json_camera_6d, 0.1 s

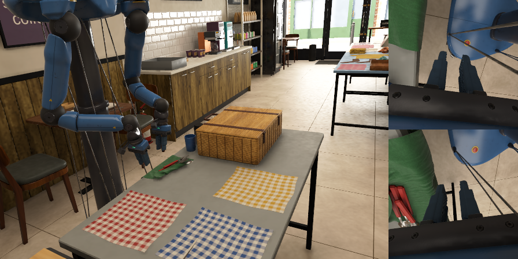R -240 155 1428, 20 82 54, -86 -12 49, 24. L -174 96 1573, -2 99 17, -87 -10 49, 24. Base. Camera 1451, -7 -94 -34
{"right": {"position": [-0.240, 0.155, 1.428], "rotation": [-0.462, 0.564, -0.684, -0.865, -0.116, 0.489], "gripper": 0.024}, "left": {"position": [-0.174, 0.096, 1.573], "rotation": [-0.498, 0.138, -0.856, -0.867, -0.104, 0.488], "gripper": 0.024}, "base": [0.000, 0.000, 0.000]}

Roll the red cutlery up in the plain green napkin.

{"right": {"position": [-0.241, 0.148, 1.425], "rotation": [-0.461, 0.563, -0.685, -0.865, -0.116, 0.487], "gripper": 0.024}, "left": {"position": [-0.175, 0.089, 1.570], "rotation": [-0.499, 0.138, -0.856, -0.866, -0.103, 0.489], "gripper": 0.024}, "base": [0.000, 0.000, 0.000]}
